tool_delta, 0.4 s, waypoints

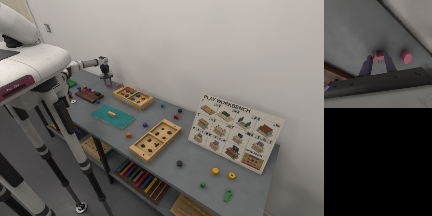R -508 799 1423, 0 100 0, 96 0 27, 33. Base. Camera 1651, -2 61 80, 100 3 0

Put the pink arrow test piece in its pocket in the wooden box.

R485504446500500510490
